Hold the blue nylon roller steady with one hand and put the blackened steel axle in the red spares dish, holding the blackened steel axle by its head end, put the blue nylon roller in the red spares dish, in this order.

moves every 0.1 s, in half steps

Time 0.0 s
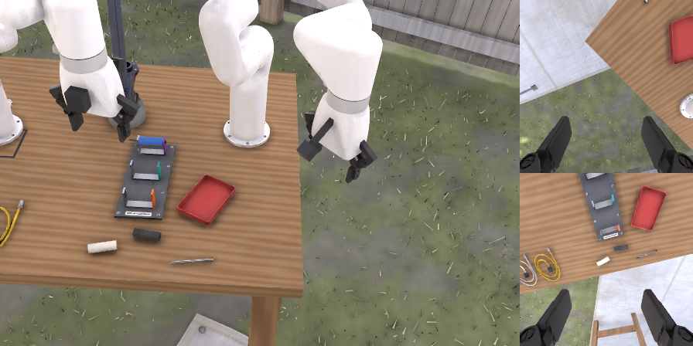C546 R435678444502600501596499472089e352611512 L547692442499600498432500573089e490611531

R500500500500500500460 L500500500500500500460
R498502504500502500460 L494502504500496500460
R494506508502504498460 L486506508500490498460
R487512518506510496460 L471514519498478498460
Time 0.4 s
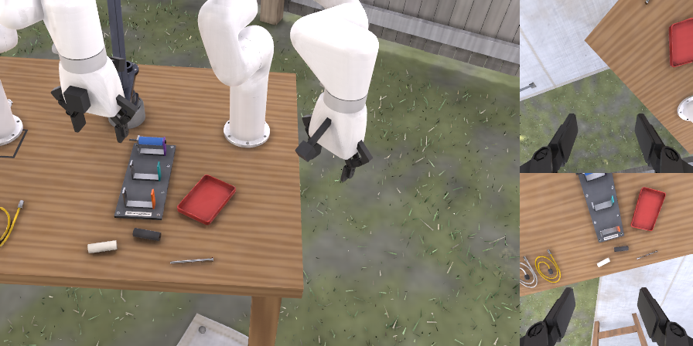C546 R434679445502600502595498470078e351611513 L545693443499600498428501570072e489611532

R479522531508516496460 L453522530496464496460
R476530545510524494467 L439528542496452494460
R472538557514530490500 L430532549496444492461
R468544563515534485500 L426534553496440492500e404554559
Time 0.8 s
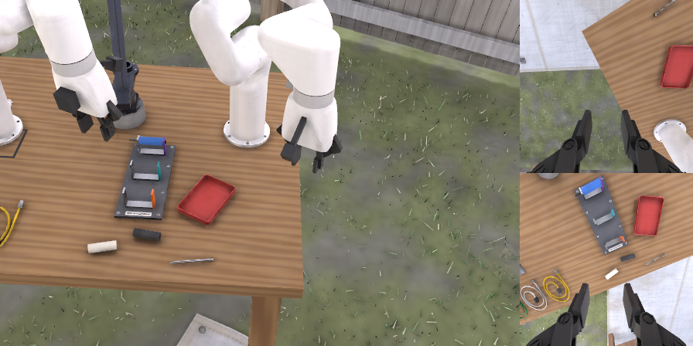C546 R429685455509599508589496454042e345610518 L533699451505600496410506542035e475616540

R470548567515538485500 L424536553498438492500e406564559
R476550571513538484500 L426536553500438492500
R485550573513538482500 L426534553500440492500
R491550572513538482500 L426534555500440492500
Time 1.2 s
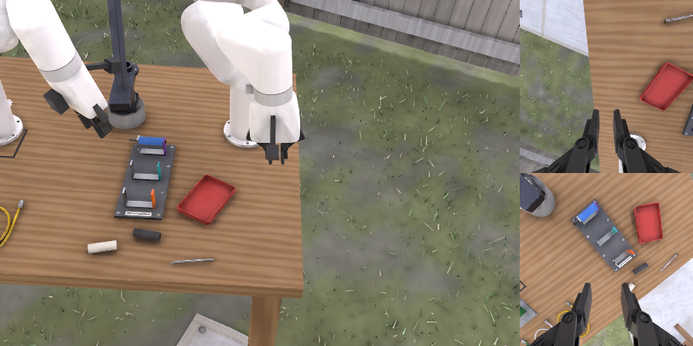C546 R425694467521597513575493434041e335610529 L520705460511599498401511506019e459630553

R497550572511540480500 L424534553502440492500e450586564
R503550572509540480500 L424536555504438492500
R507552572509540478500 L422534553504438492500
R514550570507540478500 L424534555504440494500
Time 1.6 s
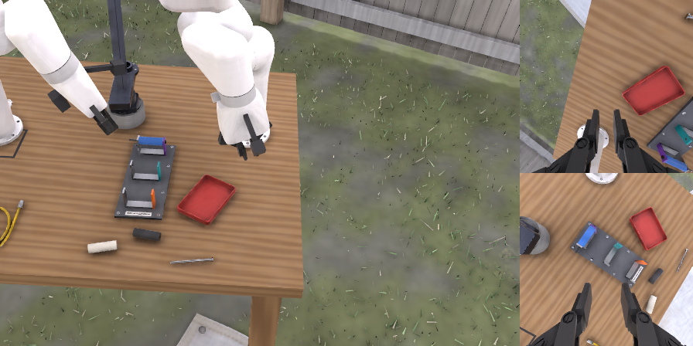C546 R426703481537592512553489416041e326612537 L505712471518598505408518465019e451647566

R520550569505540478500 L422534553506440494500e492564544
R528548567503538478500 L422534555508440496500e495556536
R532550567503538478500 L420534553508440496500e499548532
R530540553501532480500 L434528544506450498500e503534524
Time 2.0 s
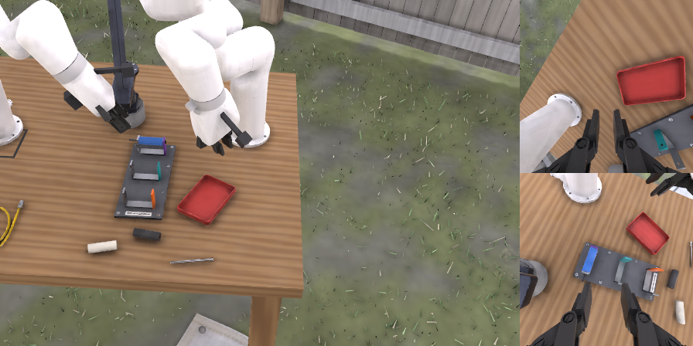C546 R432714496554584502524487404041e322613537 L489720483518597517434524428019e450659575

R521528537498522486500 L453520532506464500500
R519516523498514490500 L467512521506476502500
R517514521500512492500 L471510517504480502500
R514514513498512494500 L473510517504480500500
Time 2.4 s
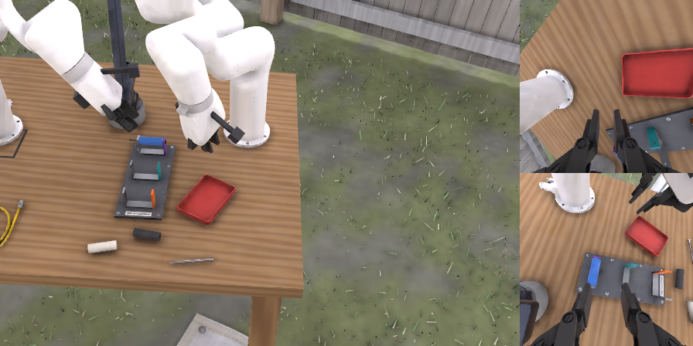C546 R435718500560580495513484402041e329611529 L482722488515596522448527419019e451662577

R513516516498512496500 L475510519504480500500
R515516521500514494500 L467514523504476500500
R521520531500516492500 L453520532504464498500e504524514
R527524533500516492500 L441526540506454498500e507528518
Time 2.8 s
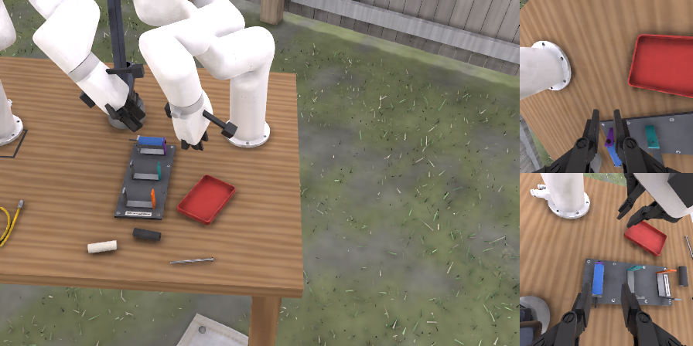C546 R438721504563577487502482402041e339610533 L474726493511596527467530410019e452665580

R525520527500512494500 L437526542508452500500e509526520
R515514517500508496500 L439526540508454502500
R506508510500504498500 L453520532506464502500
L469514521504474502500
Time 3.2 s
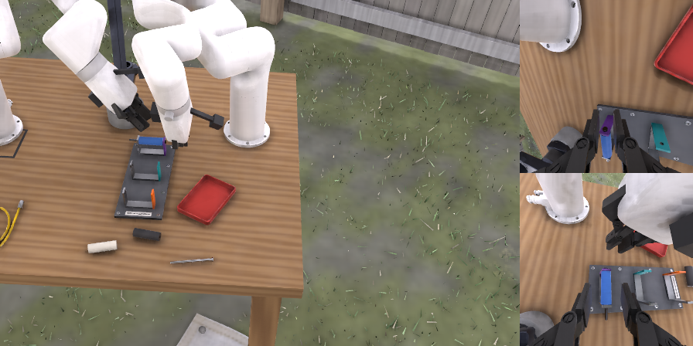C546 R441724508564575484496482402041e345612540 L464730501503594533493533406019e454670584

L484506511
hold
hold
hold
hold
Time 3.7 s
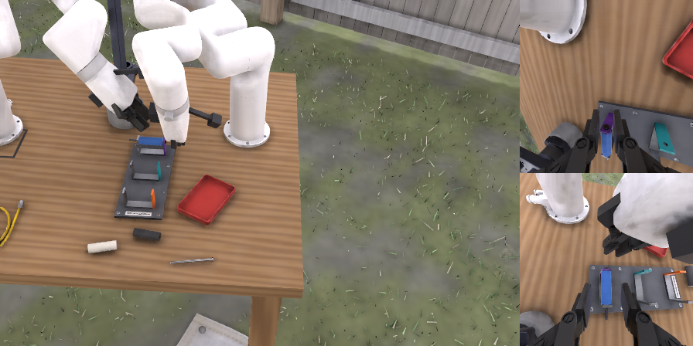C546 R441724508564575484496482402041e345612540 L463731501501594534496534406019e455670584

R502506498 L498504502
R506516498 L494510504
R508530496 L486518508500498500500
R510540494e540508511 L480522509
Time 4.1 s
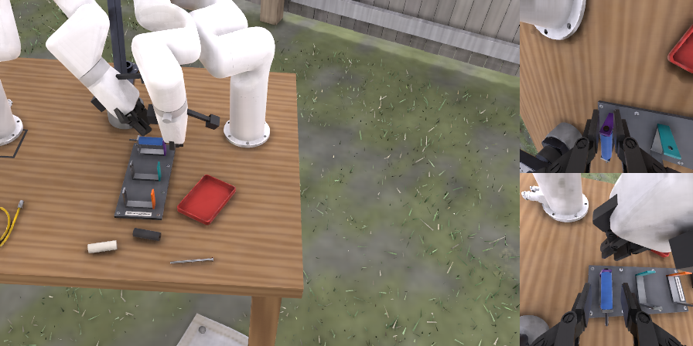C546 R442728507564575484496482402041e348612541 L461733503501594534497534406019e456671585

R506538492e539510517 L482520509
R506534494e531510519 L484516507
R502526496e525510521 L486510506
R502522496500498500460e519510519 L488506504
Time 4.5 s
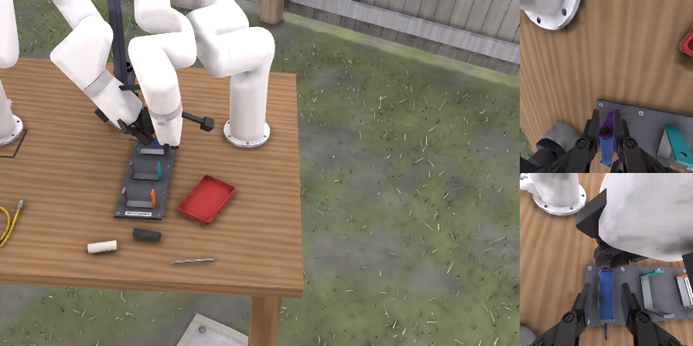C546 R443734506564575484497482402041e355614544 L458736504501594534497534406019e458672587

Re510506512 L490502502
L492502500
R500500500
hold
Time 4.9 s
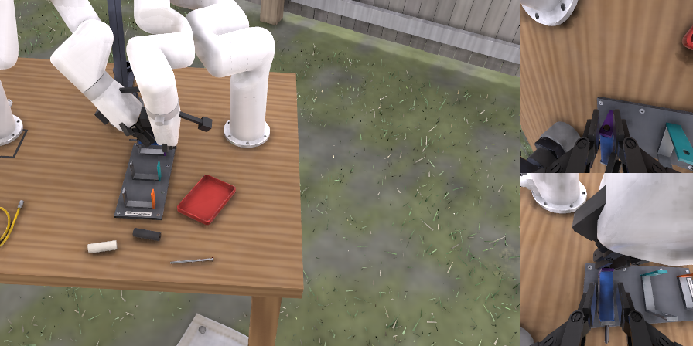C546 R443735506564575485497483402024e356615546 L457737504501594534497534406019e458672587

L496500500500500500481
hold
hold
hold
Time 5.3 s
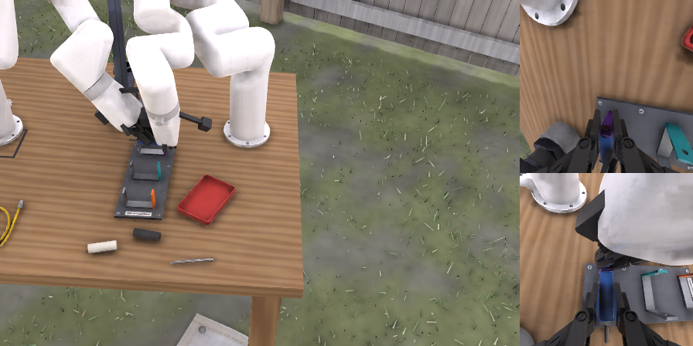C546 R443735505564575485497482402019e356615546 L457737504501594534497534406015e458672587

hold
hold
hold
hold
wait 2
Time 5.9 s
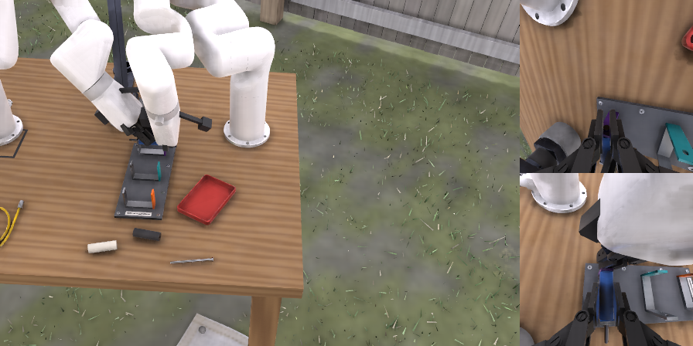C546 R443735505564575485497482402019e356615546 L457737504501594534497534406008e458672587

Le504482500
Le516442497
Le530408495
Le544384488
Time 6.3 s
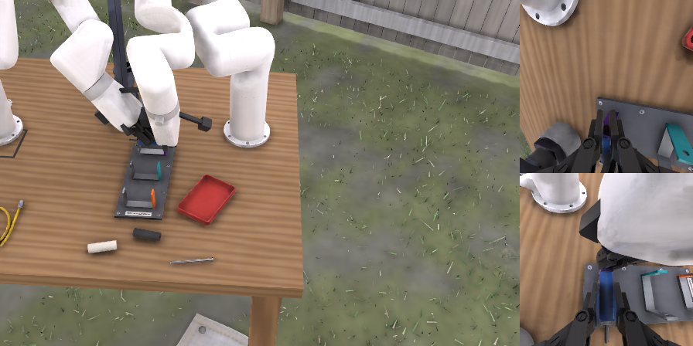C546 R443735505564575485497483402019e356615546 L457737504502594534497534406008e460665587

Le549382480
L500500500e541418483
Re500502506 L506500500500500502500e524458489
L512500500
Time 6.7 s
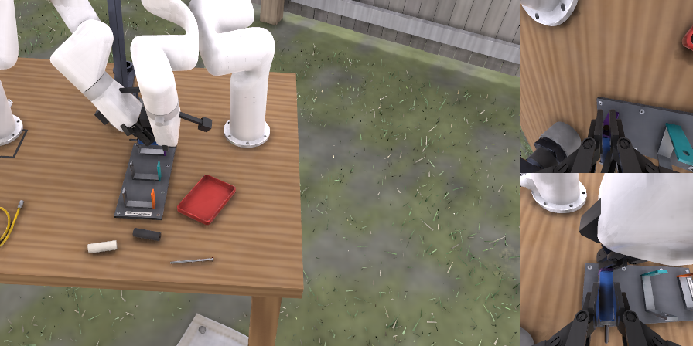C546 R443735505564575485497483402019e356615546 L457737504501594534497534406008e468648584

L518500499
L518500499
L518500499e508490498
L514500500e510486498
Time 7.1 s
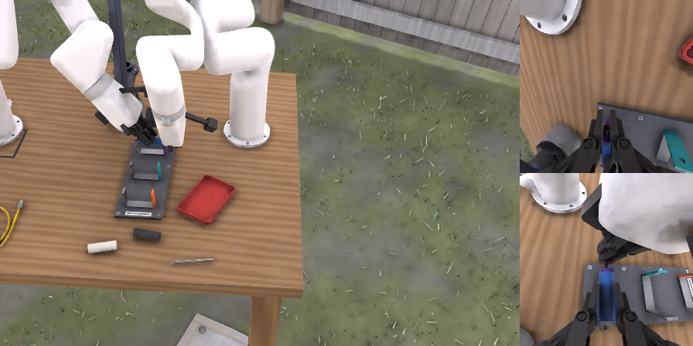C546 R443735505564575485497483402019e356615546 L460737504501594534497534406008e468647584

Le508490498
L502500500500500500510
L500500500500500500509
hold
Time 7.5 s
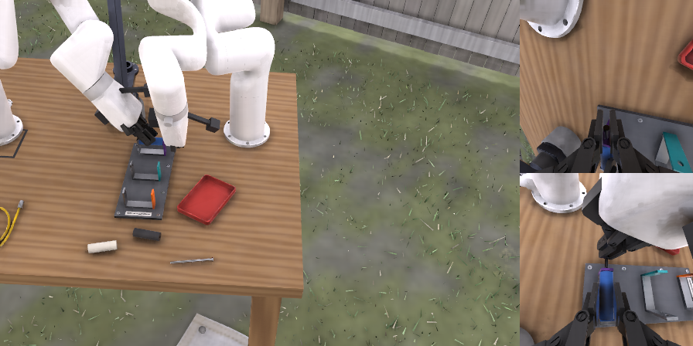C546 R443735505564575485497483402019e356615546 L461737504501594534497534406008e469645583

hold
hold
hold
L496500500
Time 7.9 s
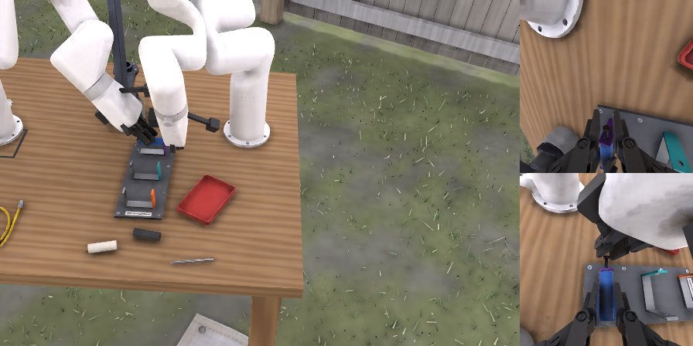C546 R443735505564575485497482402019e356615546 L461737504501594534497534406017e469645583

L488500500
L480500501
L478500501
L482500501
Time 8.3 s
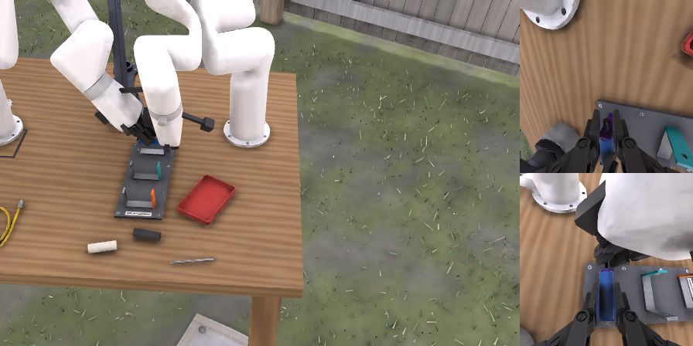C546 R443735505564575485497482402019e356615546 L458737504501594534497534406017e469645583

hold
hold
hold
L500500500500500500483
hold
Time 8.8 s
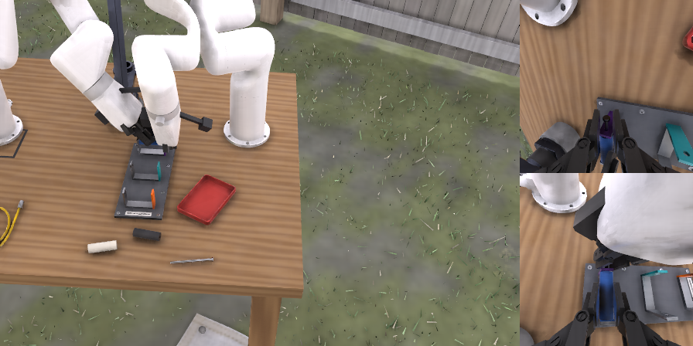C546 R443735505564575485497483402019e356615546 L457737504501594534497534406016e469645583

hold
hold
hold
hold
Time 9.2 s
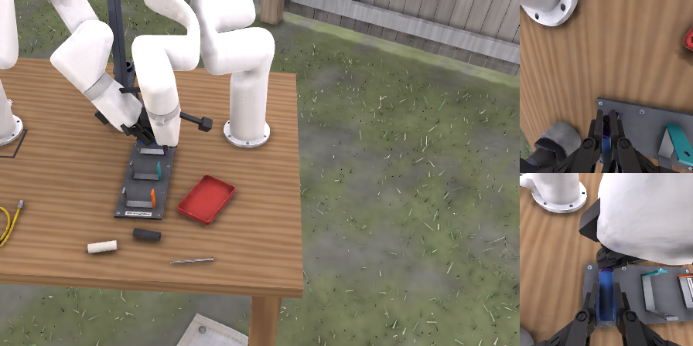C546 R443735505564575485497482402019e356615546 L457737504501594534497534406008e469645583

hold
hold
Le512478492
Le537440473
Le560412456
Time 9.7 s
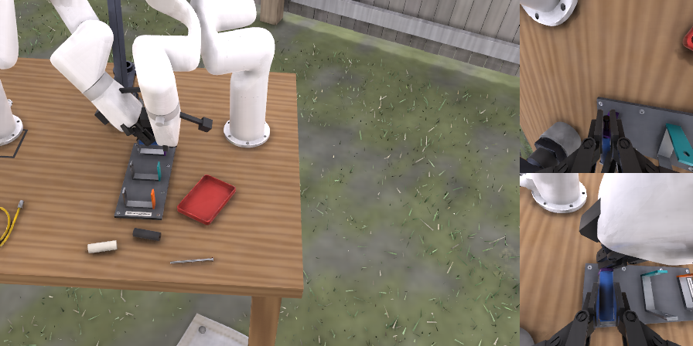C546 R443735505564575485497482402019e356615546 L457737504501594534497534406008e472640581

L500498500e572408445
Le574418441
Le574430437
Le568442440
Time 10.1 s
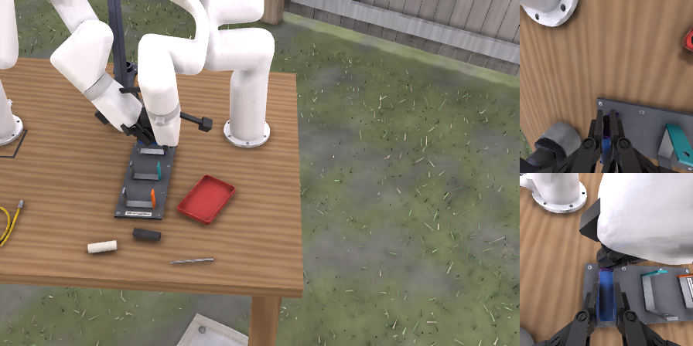C546 R443735505564575485497483402019e356615546 L457737504501594534497534406008e486623569

L506500500
L514500500e520490489
L524500499
L528500499
